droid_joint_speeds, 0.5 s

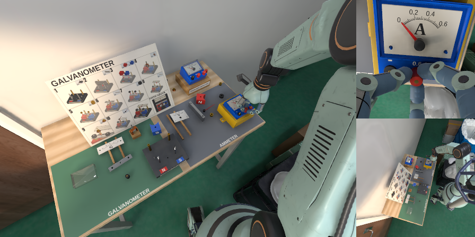R joints 15 25 110 4 38 70, 437 -118 86, 0 1 -100, 4 -100 -1, 11, tips 0 -13 146, 15 3 146, -10 8 145. Torso joints 291. Base. Camera 41 206 677, 53 -4 -85, -7 -100 0

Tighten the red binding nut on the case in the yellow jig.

[0.00, 0.00, -0.01, -0.01, 0.03, -0.41, 0.86, 0.000, -0.014, 0.003, 0.015, 0.005, 0.002, -0.009, 0.009, 0.002, 0.000, 0.000, 0.000, 0.000]
